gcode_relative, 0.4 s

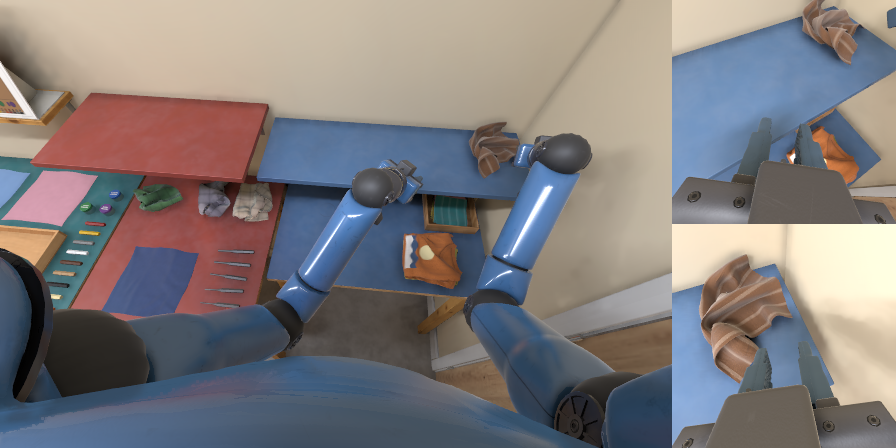R 657 -419 1222, 65 -27 -71, -23 -96 15, 32. L 580 -127 1209, 67 -46 -58, -62 -78 -9, 28. Base. Camera 98 7 1754, 51 6 -86, 11 -99 0

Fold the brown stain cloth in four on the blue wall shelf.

T1 G91 G1 X27.3 Y-12.5 Z-9.4 A0.7 B-1.1 C-5.1 S28.6
T2 G91 G1 X24.6 Y-73.8 Z-6.5 A0.9 B-0.7 C-4.7 S25.0
